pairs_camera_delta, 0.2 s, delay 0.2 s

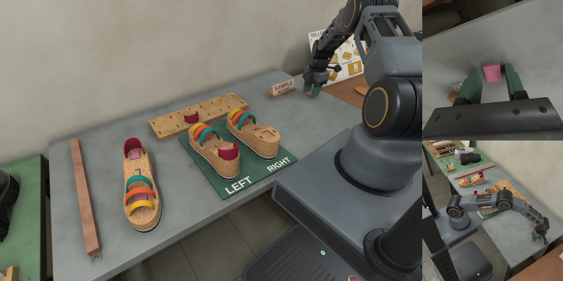R 458 -227 1040, 4 75 66, 39 59 -70, 41. Base. Camera 555, -5 -75 -66

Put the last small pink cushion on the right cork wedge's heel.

position x=+0 y=+3 z=+3 rotation rx=+0.1 ry=+0.0 rz=+0.0 grip=-17 | base forward=+0 left=+0 turn_left=+0.0
